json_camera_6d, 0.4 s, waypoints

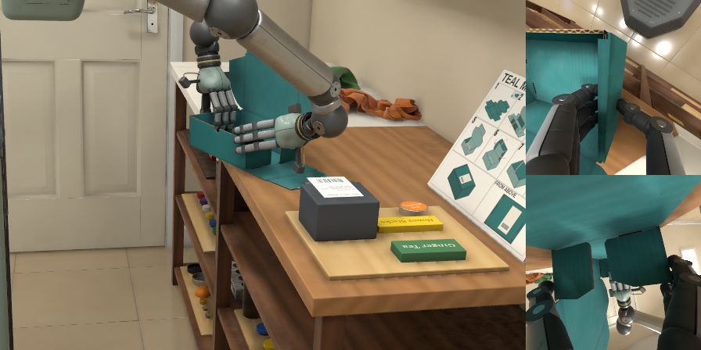R 12 -81 1967, -54 15 83, -83 3 -55, 126, tips 0 -93 133, 23 82 142, 0 84 140, -23 79 144. L -114 -124 2141, 13 99 8, -60 1 80, 10, tips 0 12 142, 23 -16 146, 0 -15 146, -23 -15 146. Base. Camera 1489, 5 -95 -32
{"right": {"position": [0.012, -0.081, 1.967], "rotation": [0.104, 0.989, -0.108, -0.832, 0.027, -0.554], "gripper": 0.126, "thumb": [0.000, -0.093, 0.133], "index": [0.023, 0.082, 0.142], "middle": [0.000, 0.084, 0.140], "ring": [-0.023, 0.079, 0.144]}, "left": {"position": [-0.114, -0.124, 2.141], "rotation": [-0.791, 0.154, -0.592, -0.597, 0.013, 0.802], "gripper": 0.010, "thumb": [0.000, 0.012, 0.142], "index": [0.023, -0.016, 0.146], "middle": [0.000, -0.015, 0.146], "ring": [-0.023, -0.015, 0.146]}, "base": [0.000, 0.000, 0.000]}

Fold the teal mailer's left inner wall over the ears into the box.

{"right": {"position": [0.011, -0.081, 1.968], "rotation": [0.105, 0.989, -0.106, -0.831, 0.029, -0.555], "gripper": 0.126, "thumb": [0.000, -0.092, 0.134], "index": [0.023, 0.082, 0.142], "middle": [0.000, 0.083, 0.142], "ring": [-0.023, 0.079, 0.144]}, "left": {"position": [-0.115, -0.127, 2.142], "rotation": [-0.791, 0.157, -0.591, -0.561, 0.197, 0.804], "gripper": 0.000, "thumb": [0.000, -0.006, 0.133], "index": [0.023, -0.002, 0.142], "middle": [0.000, -0.002, 0.142], "ring": [-0.023, -0.003, 0.142]}, "base": [0.000, 0.000, 0.000]}
